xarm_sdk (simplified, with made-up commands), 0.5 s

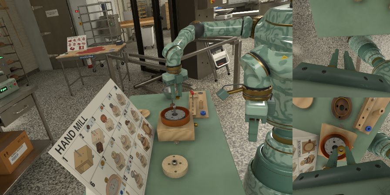R 507 -74 181, -1 -1 -100, -91 -40 2, 24. L 336 338 220, 0 1 -100, -38 -92 -1, 18. Base. Camera 582 825 598, 8 -91 -41, -99 -2 -14
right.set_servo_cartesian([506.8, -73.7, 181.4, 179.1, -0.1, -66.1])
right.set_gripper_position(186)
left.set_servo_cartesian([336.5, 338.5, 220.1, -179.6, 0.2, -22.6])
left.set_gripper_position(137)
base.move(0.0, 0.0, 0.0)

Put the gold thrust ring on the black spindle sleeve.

right.set_servo_cartesian([527.7, -41.8, 180.8, 179.9, 0.0, -70.9])
right.set_gripper_position(113)
left.set_servo_cartesian([336.3, 338.3, 220.2, -179.7, 0.2, -22.6])
base.move(-0.1, 0.2, 0.0)
